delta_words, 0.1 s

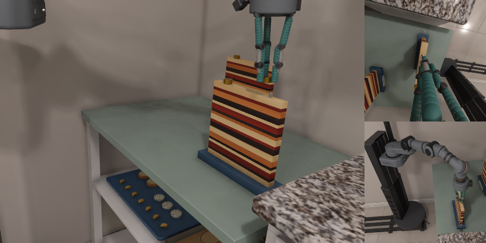R 207 145 754, 5 100 -1, -3 -1 -100, 23. Base. Camera 442, 2 34 94, 100 -5 0

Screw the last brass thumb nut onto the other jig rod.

R right 17 up 2 away 5 ccw 7 close 6 B500500500
